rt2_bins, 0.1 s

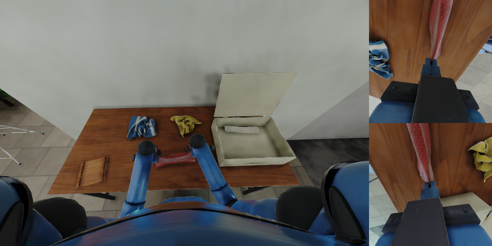R 418 -75 136, 19 0 -98, 98 10 19, 5. L 395 160 136, 19 -1 -98, -98 -9 -19, 5. Base. Camera 104 -3 873, 60 -3 -80, -4 -100 0

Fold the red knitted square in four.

0 130 127 130 127 127 132 255 126 127 130 127 128 132 255 128 128 128
